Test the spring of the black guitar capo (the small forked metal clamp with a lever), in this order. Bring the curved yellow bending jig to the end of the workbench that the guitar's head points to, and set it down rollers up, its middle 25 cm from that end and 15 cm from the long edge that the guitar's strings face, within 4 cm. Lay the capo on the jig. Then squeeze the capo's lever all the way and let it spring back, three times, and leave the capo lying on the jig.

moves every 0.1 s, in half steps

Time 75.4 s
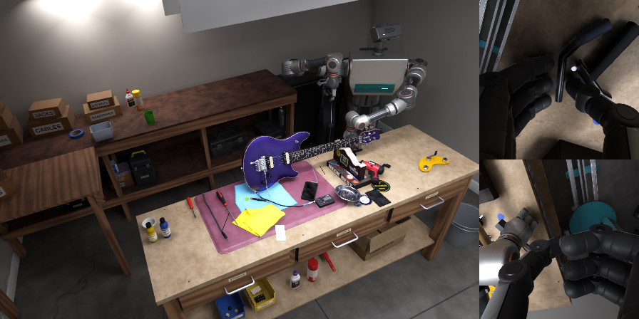C537 R624746721500600499477501597000t500499645i523511609m500511608r477511609e565716778 L655826693502600498573497432011t500515645i523487647m500487647r477487647e734747705

Lt500496500i500505500m500505500r500505500
Lt500496500i500505500m500505500r500505500
Lt500496500i500505500m500506500r500505500
Lt500499500i500501500m500501500r500501500
Lt500495498i500502499m500502499r500502499
Lt500490495i500504497m500504497r500503497
Lt500488494i500506497m500506497r500505497
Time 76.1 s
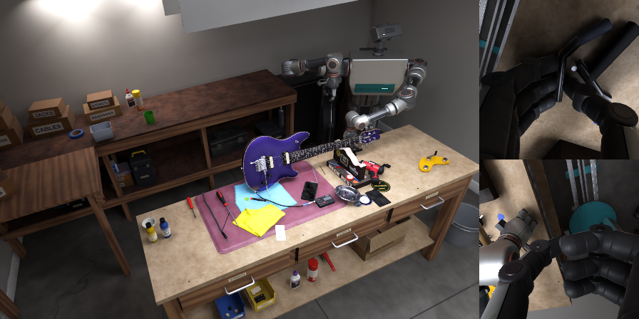C537 R624746721500600499477501597000t500499645i523511609m500511608r477511609e565716778 L655826693502600498573497432004t500512645i523491646m500491647r477490646e734747705

Lt500489495
Lt500489495i500506498m500507497r500506498
hold
hold
L503480508
L509460521
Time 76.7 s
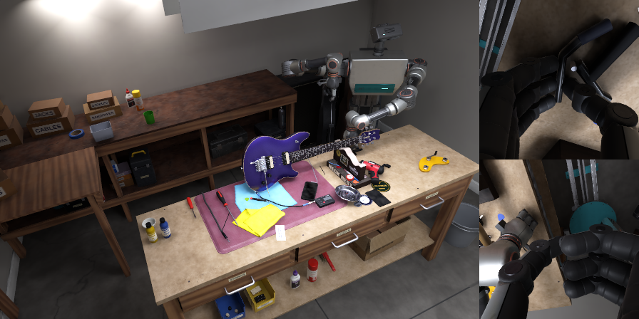C537 R624746721500600499477501597000t500499645i523511609m500511608r477511609e565716778 L655826694502600498573497432003t500512644i523491646m500491646r477491646e734746704

L529456546
L554464571
L578470576503504499500
L593474569503512499500
L606480553501518498500
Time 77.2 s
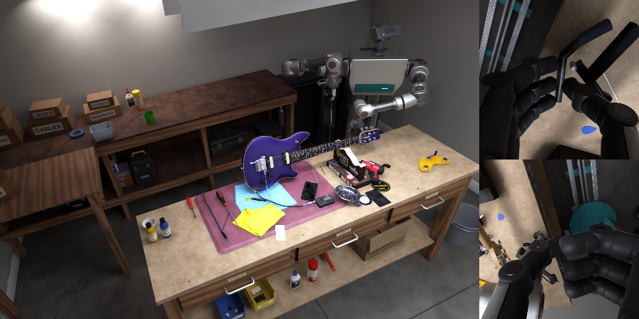C537 R624746721500600499477501597000t500499645i523511609m500511608r477511609e565716778 L671815711501600498570498429003t500512644i523491647m500491646r477491646e750738696

L616486537501524498500e592470474
L620488528503528497500
L621488520503530497500
L620490500501534498500
L617490475501536498500
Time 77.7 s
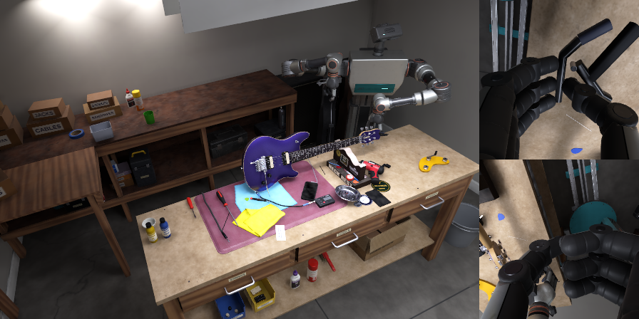C537 R624746721501600499477501597000t500499645i523511609m500511608r477511609e565716778 L703811717500600497549497413003t500512644i523491647m500491646r477491646e779731691

L608492450501538496500
L596492426501542496500
L585494411501542498500e602484521
L575498403501540498500
L570502399501540498500
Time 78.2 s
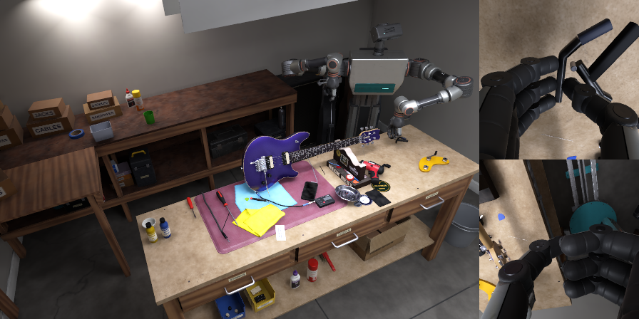C537 R624746721500600499477501597000t500499645i523511609m500511608r477511609e565715778 L729810696500600498514498401003t500512644i523491647m500491646r477491646e808728695

L566506397498540499500
L564512396498540499500
L562516398498540499500
L558518402498538499500
L550516410498534499500
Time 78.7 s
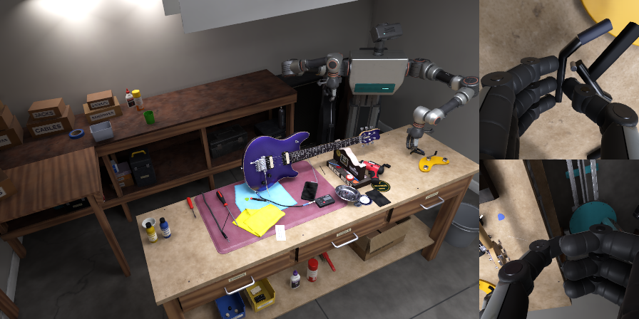C537 R624746721500600499477501597000t500499645i523511609m500511608r477511609e565715778 L745813671499600498480498402003t500512644i523491647m500491646r477491646e820731700

L535512432498526499500
L524508456498518499500
L511504478
hold
hold
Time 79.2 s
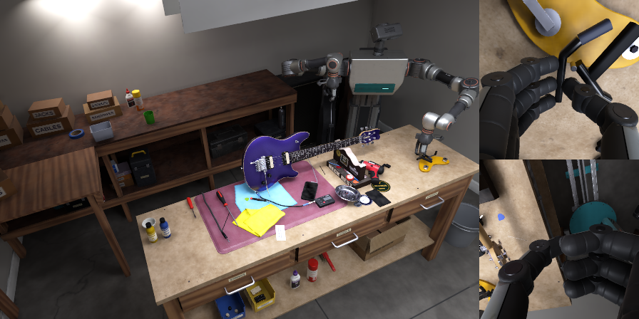C537 R624746721500600499477501597000t500499645i523511609m500511608r477511609e565715778 L752815658499600498463498407003t500512644i523491647m500491646r477491646e821733700

hold
hold
hold
L497514501
L497528503
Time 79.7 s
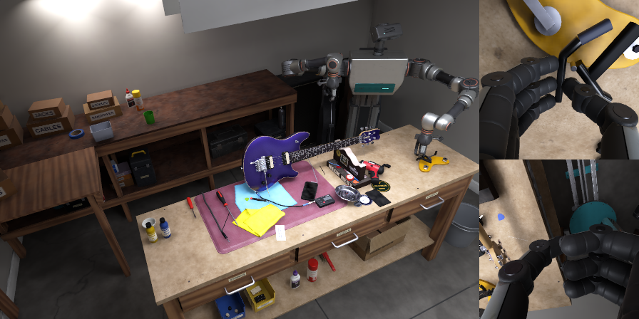C537 R624746721500600499477501597000t500499645i523511609m500511608r477511609e565715778 L752817658499600498463498407003t500512644i523491647m500491646r477491646e820734700

L499532504
L499526502
L500520500
L500514500
L500508500
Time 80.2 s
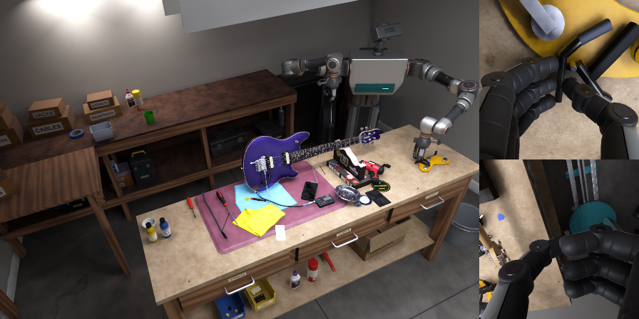C537 R624746721500600499477501597000t500499645i523511609m500511608r477511609e565715778 L751823658499600498463498407003t500512644i523491647m500491646r477491646e819737700

hold
hold
hold
Lt500495498i500503499m500503499r500503499
Lt500499500i500501500m500501500r500501500
Lt500501500i500499500m500499500r500499500
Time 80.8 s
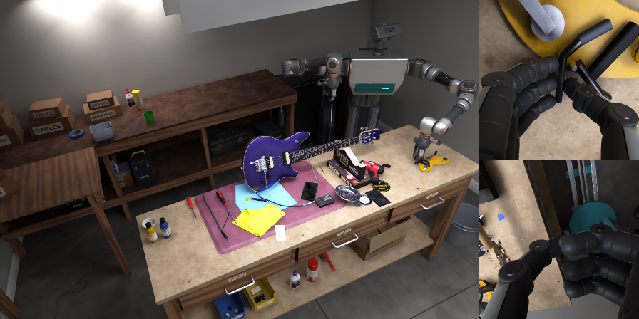C537 R624746721500600499477501597000t500499645i523511609m500511608r477511609e565715778 L752823658499600498463498407005t500513645i523491647m500490647r477490646e819737700

Lt500501500i500498500m500498500r500498500
Lt500502500i500497500m500497500r500497500
Lt500503500i500497500m500497500r500497500
Li500497500m500497500r500497500
Li500496500m500496500r500497500
Lm500497500
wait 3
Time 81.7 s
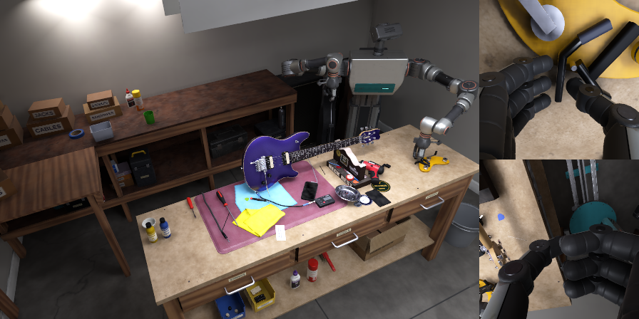C537 R624746721500600499477501597000t500499645i523511609m500511608r477511609e565715778 L752823658499600498463497407015t500517645i523485647m500484647r477485646e819737700

R525506497498494499500 L500480500
R554512493496486500500 L500460500500504500500
R584518490494478500500 L499458497500514500500e501472498
R607522486493474497500 L496466494500528500500t500501500
R618524484493470497500e545488419 L493478491502548501500
